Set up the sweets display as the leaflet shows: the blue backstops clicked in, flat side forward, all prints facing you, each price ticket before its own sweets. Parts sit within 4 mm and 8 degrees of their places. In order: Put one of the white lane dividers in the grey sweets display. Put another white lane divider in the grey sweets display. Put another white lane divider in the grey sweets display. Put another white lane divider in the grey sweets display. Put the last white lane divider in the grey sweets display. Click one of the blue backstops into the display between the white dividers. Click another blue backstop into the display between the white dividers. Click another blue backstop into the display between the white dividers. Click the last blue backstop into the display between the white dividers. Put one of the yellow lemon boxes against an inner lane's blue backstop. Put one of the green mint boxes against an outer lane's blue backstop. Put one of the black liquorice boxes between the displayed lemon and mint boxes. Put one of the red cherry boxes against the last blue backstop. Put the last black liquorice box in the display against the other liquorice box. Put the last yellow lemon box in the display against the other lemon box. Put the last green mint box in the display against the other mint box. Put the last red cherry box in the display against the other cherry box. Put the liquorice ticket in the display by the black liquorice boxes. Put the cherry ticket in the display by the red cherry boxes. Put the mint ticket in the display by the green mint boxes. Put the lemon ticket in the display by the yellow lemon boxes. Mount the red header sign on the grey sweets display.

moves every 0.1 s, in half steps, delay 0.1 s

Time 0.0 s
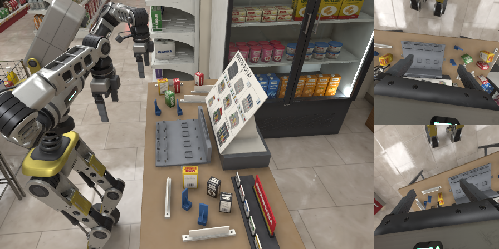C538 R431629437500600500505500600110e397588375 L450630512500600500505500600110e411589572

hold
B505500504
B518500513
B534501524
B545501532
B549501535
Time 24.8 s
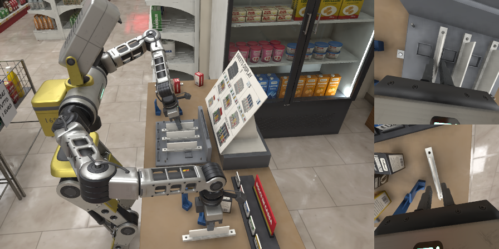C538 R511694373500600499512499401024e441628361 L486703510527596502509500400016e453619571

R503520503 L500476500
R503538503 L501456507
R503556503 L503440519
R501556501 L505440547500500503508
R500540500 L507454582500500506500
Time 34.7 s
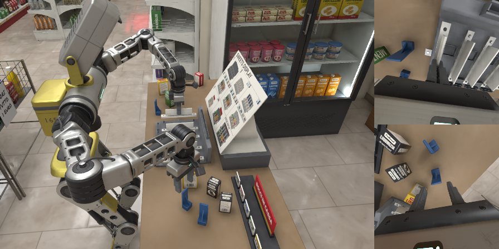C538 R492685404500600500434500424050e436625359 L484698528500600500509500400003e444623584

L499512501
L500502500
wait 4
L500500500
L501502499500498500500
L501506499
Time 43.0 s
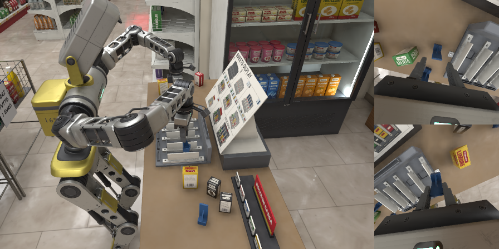C538 R491673463500600499488499401029e465611396 L481684550500600500518500402050e427621597

R498528615501468499500
R501542599501474499500
R501556567501482499500
R501566531e513528532
R502556509501498499500e508522512
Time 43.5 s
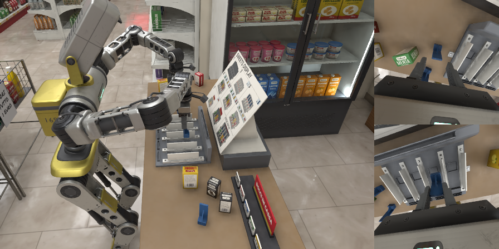C538 R491684485500600499509499400029e472618417 L481684550500600500518500402050e427621597

R503538500e504516502
R501520499
hold
hold
hold
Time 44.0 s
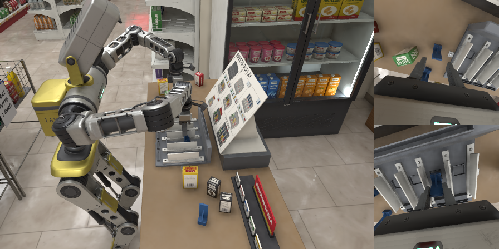C538 R491691485501600500509500400029e473620417 L481684550500600500518500402050e427621597

R501500499
R501502499
R501504499
R501506499
R501508499
R500510500
R500510500
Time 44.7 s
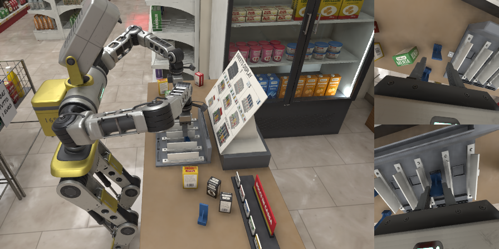C538 R491693485501600500509500400029e473621417 L481684550500600500518500402050e427621597

R500510500
R499510499
R500510500
R500514500
R501518499
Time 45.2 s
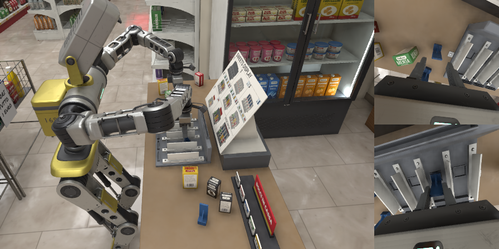C538 R491694485501600500509500400029e473622417 L481684550500600500518500402050e427621597

R501522499
R500524497
R499528499
R503502500
R500502500
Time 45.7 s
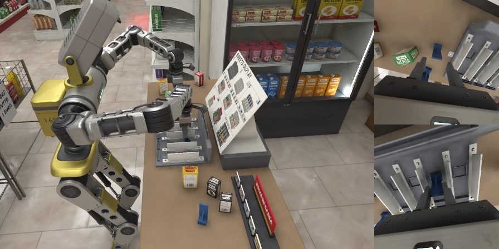C538 R491695485501600500509500400029e473622417 L481684550500600500518500402050e427622597

R500502500
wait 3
R499500499
hold
R499498499
hold
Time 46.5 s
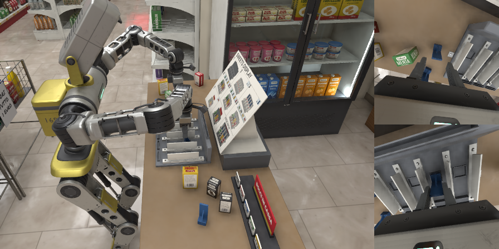C538 R491694485501600500509500400029e473622417 L481684550500600500518500402050e427621597

hold
R500498500499500501511
hold
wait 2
R500490500 L500508500
R500474500 L500522497500502500500
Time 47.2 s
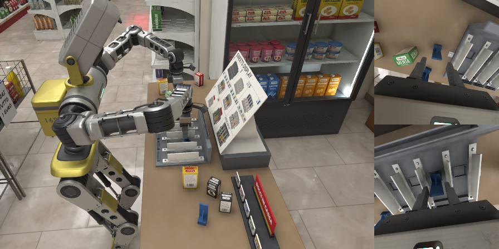C538 R491693485500600500509500400040e473621417 L481685550500600500518500402050e428622597

R502458493500496500500 L500540497
R502444482500492500500 L500556497
R507444454500484500510 L499554499
R514460417500472500500 L500538500
R520480391500462500500 L501522499500500500460
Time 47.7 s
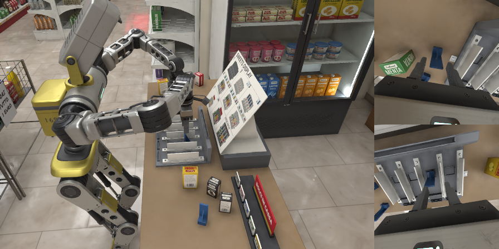C538 R493681474500600500522500402050e470616407 L481697549500600500517500402050e430626597

R522496381500458500500 L500508500500500500460
R522504378500458500500 L500502500500500500470
R522508378499458501500e458514411
R522508378499456501500e455516420
R523508379500456500500e451520425
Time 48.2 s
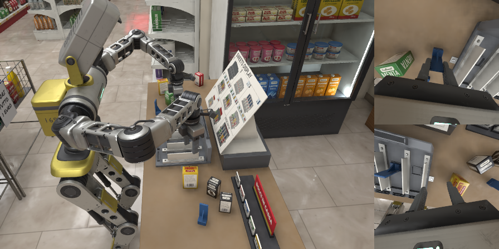C538 R499681441500600500559500419050e459620381 L481698549500600500517500402029e430626597

R522510378500456500500e451522434 L500492500
R522508378497456500500e452520444 L500476500
R522508378497456500500e456518454 L500450500
R522508378500458500500e455514459 L500424500
R520506388500460500500 L504418483500502500500
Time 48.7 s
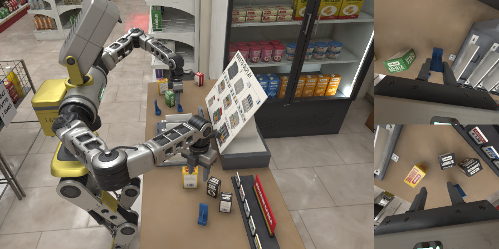C538 R505684404500600501588500452050e446626365 L482685549500600500517500401029e428623597

R516506405499466499500 L508430455
R514504428499474499500 L514450423500504500500e546458456
R509504454499482501500 L519470396500506500500e564464440
R505502476499490501500 L522486381500506500500e575476425
R502502493 L522498375500506500500e574484415
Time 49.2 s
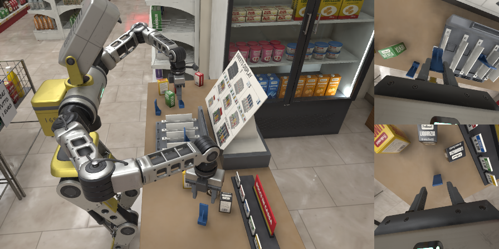C538 R508685389500600500595500469050e442628362 L485676527500600500513500401029e442614583

L522510384499506499500e565492414
L518526398499506499500
L514544426
R500500500 L508560458
L504560486
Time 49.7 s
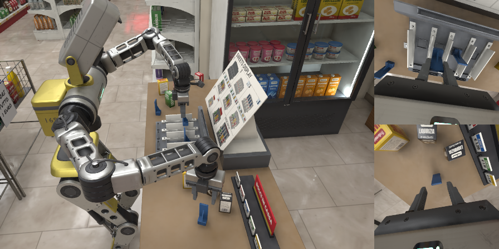C538 R508685389500600500595500469050e441628362 L490685503500600500509500400029e456616565

L500544497
L499524501
hold
L501502501
hold
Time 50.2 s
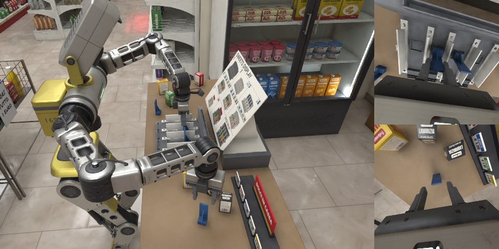C538 R508685389500600500595500469050e441628362 L490691502500600500509500400029e457619564

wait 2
L499502501
L499504501
L499508501
L500510500
L500510500
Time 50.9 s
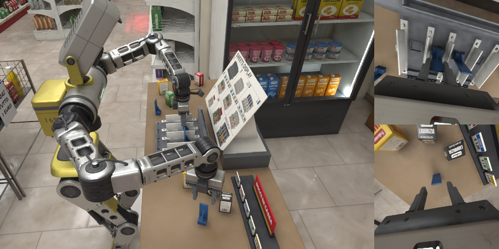C538 R508685389500600500595500469050e441628362 L489692503500600500509500400029e457620565

L500510500
L500510500
L500510500
L500510500
L500514500
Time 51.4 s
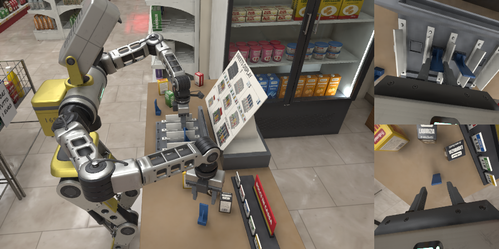C538 R508685389500600500595500469050e441628362 L489694503500600500509500400029e457621564

L500518500
L500522500
L500526500
L500528500
L503502500
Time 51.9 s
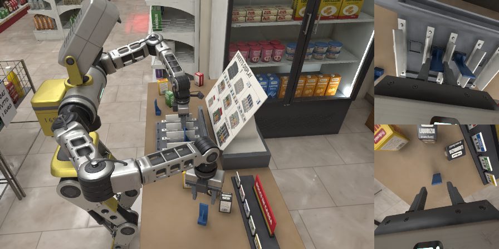C538 R508684389500600500595500469050e441628362 L489695502501600500509500400029e457622564

L500502500
L500502500
hold
hold
hold
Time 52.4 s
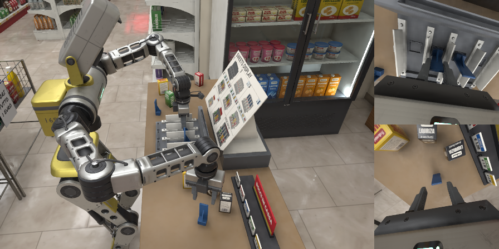C538 R508685389500600500595500469050e441628362 L490695502500600500509500400029e457622564

L500500500
hold
L500498500
hold
hold
L500498500500500500511
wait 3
R500508500 L500492500
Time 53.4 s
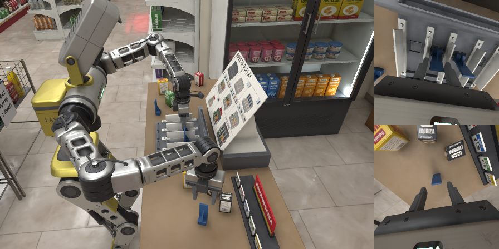C538 R508685389500600500595500469050e441628362 L490694502500600500509500400040e457621564

R499522501 L500478500
R499538501 L496462504500502500500
R500554500 L488446508
R500554500 L472446523500502500510
R500540500 L447460545500504500500
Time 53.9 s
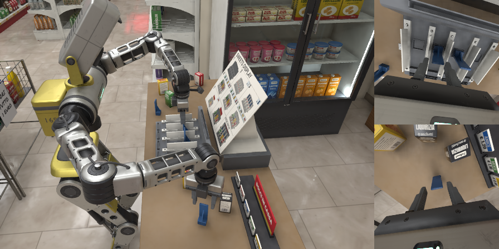C538 R508696389500600500595500469050e442631362 L486683505500600500508500400040e454616568

R499520501500500500460 L426478561500508500500
R499506501500500500460 L416494571500508503500
R499502499500500500460 L413504576500508503500
R500500500500500500490 L414510581501510501500e418512582
R500500500500500500490 L422512587501510501500e407520579
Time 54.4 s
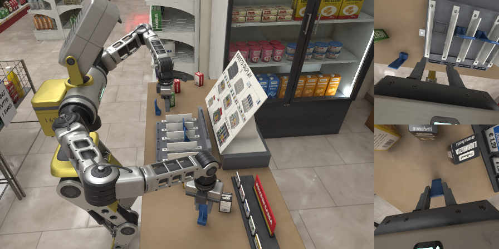C538 R508698389500600500595500469029e442632362 L464681525500600500500500400050e435616590

R500500500500500500490 L434514592501510501500e397534577
R500492500 L450514591501510501500e398542563
R500476500 L470512581501508501500e411538545
R500448500 L486508562501506501500
R501420501 L495506542501504501500
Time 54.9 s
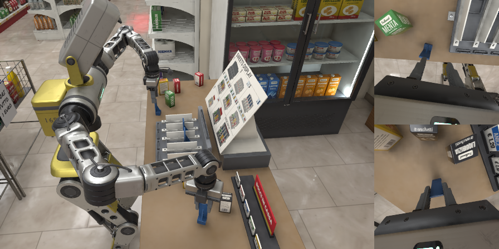C538 R508692389500600500595500469029e442630361 L453684546500600500492500400050e411626605

R505414520500486500500 L500504524
R510426550500464500500 L501502510500502500500
R516448580500442500500e541468536
R520466606500426500500
R517478620500416500500
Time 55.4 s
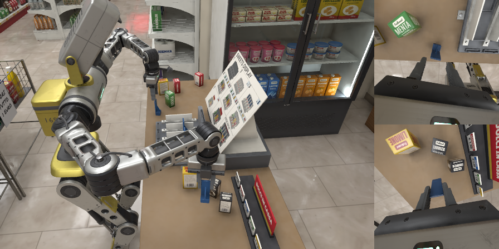C538 R510675403500600500600500502029e449623369 L453685550500600500491500400050e408628606

R508488625500412500500
R495490626500410500500
R480490624500410500500
R464490619501412501500e533484554
R450490615501414501500
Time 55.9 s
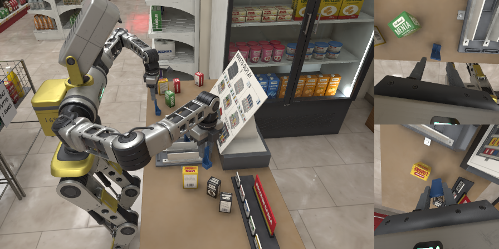C538 R509672437500600499564501577029e462619385 L453685550500600500491500400050e408628606

R442496609500416500500
R440506603500420500500
R448524585501434501500
R464546559501456501500
R481564533501476501500
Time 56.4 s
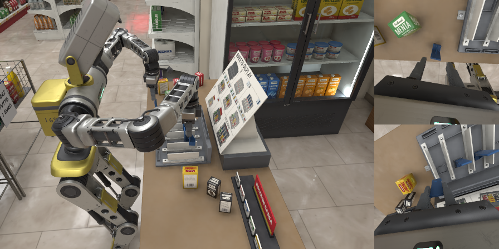C538 R494675464500600499498501600029e469621398 L453685550500600500491500400050e408628606

R494576511
R499570501501498499500e504524499
R500550500e503516500
R501526499
hold
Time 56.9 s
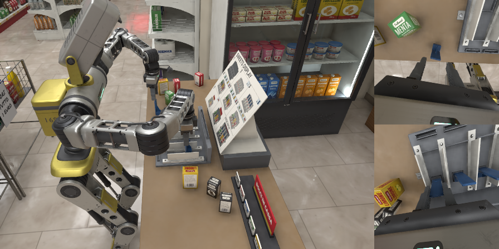C538 R493692467500600500491500600029e470627399 L453685550500600500491500400050e408627606

hold
hold
hold
R499502499
R499504499
R499506499
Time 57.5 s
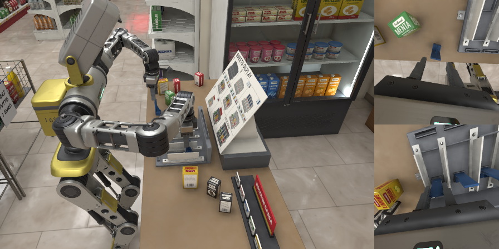C538 R493692466500600500491500600029e470627399 L453685550500600500491500400050e408627606

R500508500
R500510500
R500512500
R500510500
R500510500
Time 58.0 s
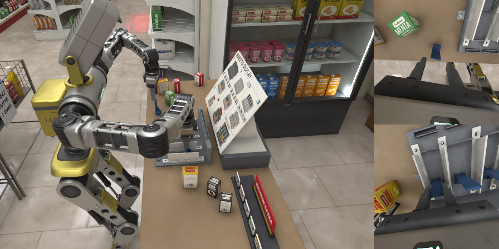C538 R493694466500600500491500600029e471629399 L453685550500600500491500400050e408627606

R500514500
R500518500
R500522500
R500526500
R500530500
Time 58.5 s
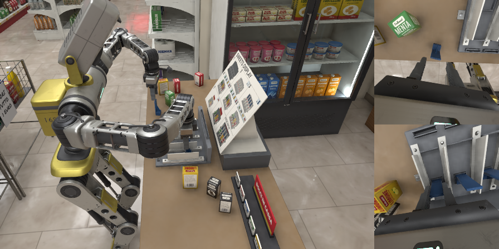C538 R493695467501600500491500600029e471629399 L452685550500600500491500400050e408627606

R503502500
R500502500
R500502500
hold
hold
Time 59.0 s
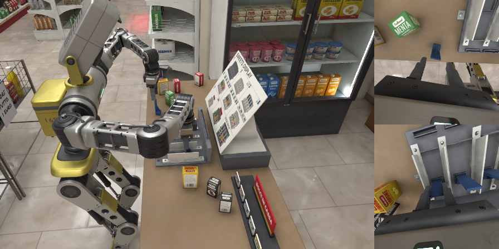C538 R493695467500600500491500600029e471629399 L453685550500600500491500400050e408628606

hold
R500500500
hold
R500498500
hold
hold
R500498500500500500511
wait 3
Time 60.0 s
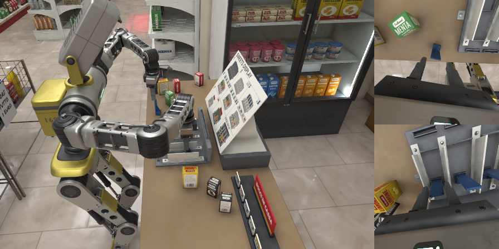C538 R493694467501600500491500600040e471629399 L453685550500600500491500400050e408627606

R500492500 L500508500
R500476500 L500522503500502500500
R500452500 L500538503
R500428500 L500554503500502500500
R501424489499514501538 L500554503
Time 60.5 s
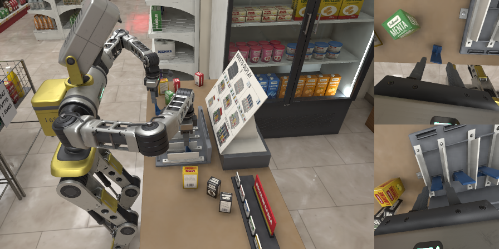C538 R493684466501600500491500600040e470624398 L453693550500600500489500401050e408630606

R503440470499538501500 L500538500
R505466449500562500500 L500520500500500500460
R508490431500582500500e472488445 L500506500500500500460
R508506423501594501500e468494440 L500500500500500500461
R508514420500598500500
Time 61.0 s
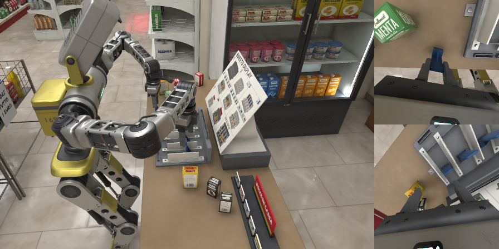C538 R494676452500600500551500586078e463620387 L453698550500600500489500401029e409631606

R508520420500598500500
R510520421500598500500
R508518428500590500500 L500492500
R506516438500576500500 L500478500
R504512453499558501500e477502475 L503460497
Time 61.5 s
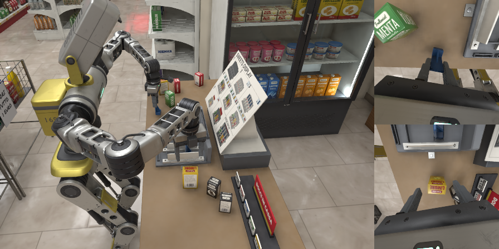C538 R496681431500600501599500516078e454623373 L453696550500600500489500401029e408631606

R503506470497538500500e488494489 L509440492
R502502485499520499500 L528434477500496500500
R502502493 L552442453500492500500e571452471
L571456436500488500500e594446452
L582470429500486500500e599454440
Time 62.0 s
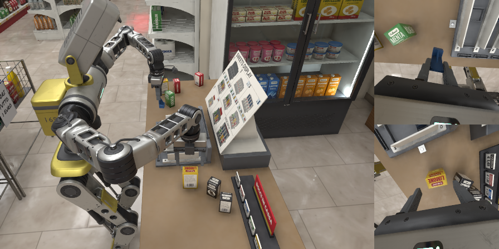C538 R497682427500600500600500498078e452623371 L463681541500600500495500400029e422621600

L586480425500486500500e595466433
L587490424499486499500e589476425
L579504429499488499500
L565520441500490497500
L546538461500492497500
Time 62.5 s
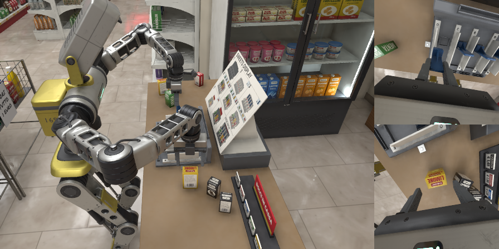C538 R497682427500600500600500498078e452623371 L485680521499600500507500400029e445615581

L524556481
L507556496
L501540501
L499522501
L499510501
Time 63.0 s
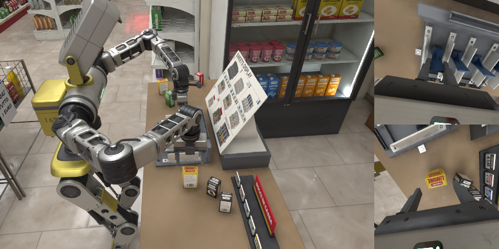C538 R497682427500600500600500498078e452623371 L488691519500600500508500400029e449620578

hold
hold
hold
L500500500500498500500
L501502501500496500500
L501504501500496500500
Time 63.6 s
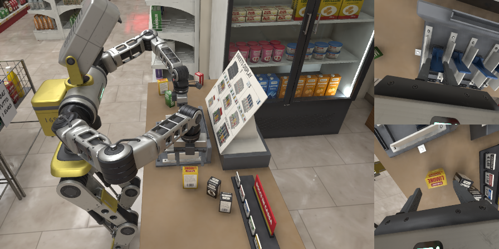C538 R497682427500600500600500498078e452623371 L488692519500600500510500401029e449621578

L500508500
L500510500
L500510500
L500510500
L500510500
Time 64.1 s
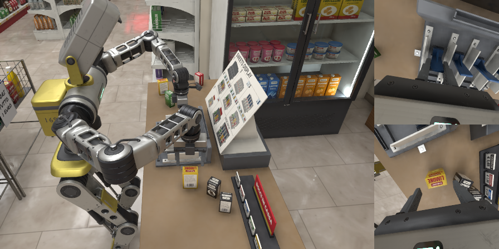C538 R497682427500600500600500498078e452623371 L488694519500600500511500401029e449622578

L500510500
L500514500
L500518500
L500522500
L500526500
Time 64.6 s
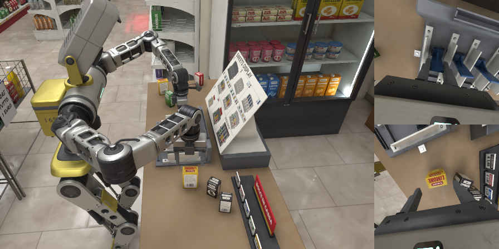C538 R497682427500600500600500498078e452623371 L488695519501600500511500401029e450622578

L500530500
L503502500
L501502499
hold
hold
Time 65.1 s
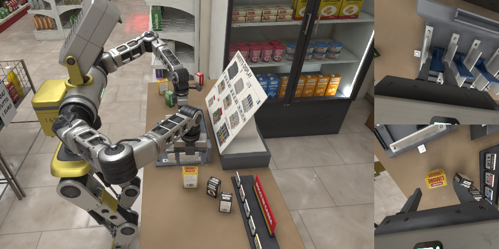C538 R497682427500600500600500498078e452623371 L488695519500600500511500401029e450623578

hold
hold
L499500499500500500500
hold
L499498499
hold
hold
L499498499500500500511
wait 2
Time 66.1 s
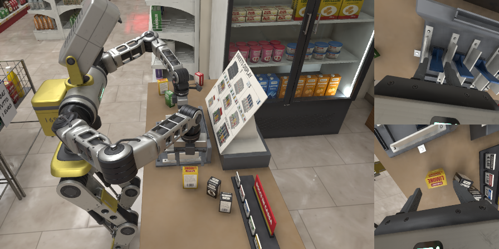C538 R497682427500600500600500498078e452623371 L488695519500600500511500401040e450622578

hold
R500508500 L500492500
R500522503500498500500 L500476500
R498540504500496500500 L498456507500498500500
R498556504 L495442518500494500500
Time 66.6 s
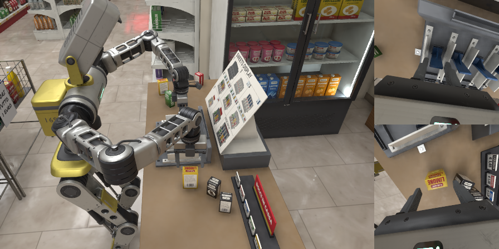C538 R497687427500600500600500499078e452625371 L488689519500600500511500401040e448620578

R499552501 L485448546500486500530
R500536500 L473466581500478500500
R500520500 L465484604500472500500
R499508501 L460500614500468500500e413510571
R500504500500500500472 L460510617500466503500
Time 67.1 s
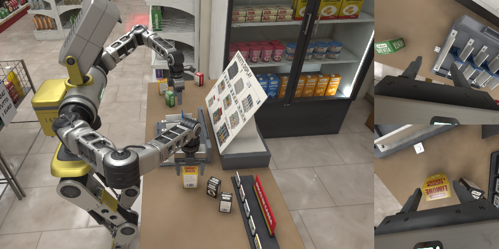C538 R497696428500600500600500500075e453628371 L479682545501600499536499407070e431619594

L460512617500466503500
L463512609501470501500
L467510592501474501500
L475508568501480501500
L486506545501488499500
